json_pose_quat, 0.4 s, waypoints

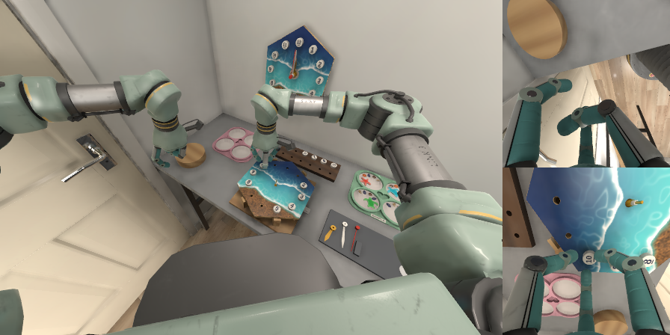R 529 -127 87, 0 -3 -100, -33 94 -3, 29, tips 0 -22 146, 19 11 147, -20 12 146. L 520 177 151, 10 17 -98, -49 -85 -19, 46, tips 0 -28 102, 28 -16 147, -28 -16 147. Base. Camera 104 -11 559, 64 -10 -76, -15 -99 0
{"right": {"position": [0.529, -0.127, 0.087], "rotation": [0.000, 0.170, -0.985, 0.016], "gripper": 0.029, "thumb": [0.000, -0.022, 0.146], "index": [0.019, 0.011, 0.147], "middle": [-0.020, 0.012, 0.146]}, "left": {"position": [0.520, 0.177, 0.151], "rotation": [0.093, -0.961, 0.259, -0.027], "gripper": 0.046, "thumb": [0.000, -0.028, 0.102], "index": [0.028, -0.016, 0.147], "middle": [-0.028, -0.016, 0.147]}, "base": [0.000, 0.000, 0.000]}

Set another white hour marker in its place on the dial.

{"right": {"position": [0.582, -0.271, 0.091], "rotation": [-0.001, 0.164, -0.986, 0.007], "gripper": 0.032, "thumb": [0.000, -0.024, 0.146], "index": [0.021, 0.012, 0.147], "middle": [-0.021, 0.012, 0.146]}, "left": {"position": [0.520, 0.176, 0.151], "index": [0.027, -0.016, 0.147], "middle": [-0.028, -0.017, 0.147]}}
